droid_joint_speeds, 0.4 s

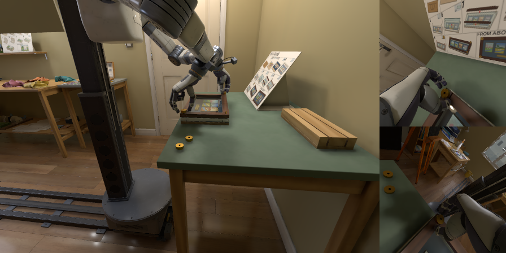R joints 57 44 -95 107 90 -92 -125, 310 -204 863, 0 0 -100, -99 -15 0, 35, tips 15 22 124, 23 72 125, 6 72 126, -10 40 66, -22 39 59. L joints 41 14 -64 84 6 -103 104, 555 95 865, 1 -1 -100, -63 -78 0, 35, tips 15 -22 124, 24 -72 126, 6 -72 125, -10 -40 66, -22 -39 60. Torso joints 808. Base. Camera 302 -887 1078, 4 92 -40, 100 -6 -3

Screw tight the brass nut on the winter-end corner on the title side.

[0.00, -0.02, 0.00, -0.02, -0.01, -0.01, -0.01, 0.64, 0.000, 0.000, 0.000, 0.000, 0.000, 0.000, 0.000, 0.000, 0.000, 0.000, 0.000, 0.000, 0.000, 0.000, 0.000, 0.01, -0.19, 0.14, -0.30, 0.00, -0.22, 0.36, 0.64, 0.000, 0.000, 0.000, 0.000, 0.000, 0.000, 0.000, 0.000, 0.000, 0.000, 0.000, 0.000, 0.000, 0.000, 0.000, 0.002, 0.000, 0.000, 0.000]
